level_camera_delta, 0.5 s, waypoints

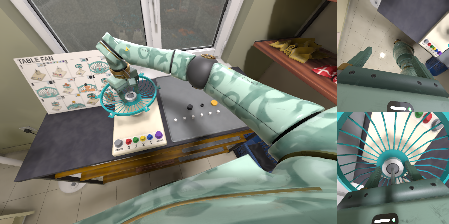R -177 387 366, 0 100 0, -61 0 -79, 66. L -468 171 14, 1 100 0, 82 0 57, 110. Base. Head -18 55. Camera 557, 0 82 58, 100 0 0

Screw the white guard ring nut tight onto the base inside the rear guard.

R499500500501467500499 L500499499500500500500 B500501500 E502500
